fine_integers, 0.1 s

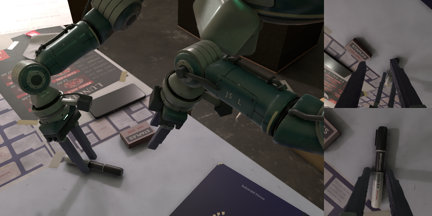R 364 -175 17, -18 30 -94, 86 52 0, 27. L 253 -69 111, 6 -41 -91, 69 68 -26, 42. Camera 550 306 594, -49 -58 -66, -76 65 -1
36426,-17510,1709,-13866,-24517,-2524,2720,25282,-6945,11149,10488,26760,-5471,4228

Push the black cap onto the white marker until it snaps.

36424,-17490,1714,-13873,-24515,-2522,3762,25236,-6968,11145,10487,26761,-5470,4228
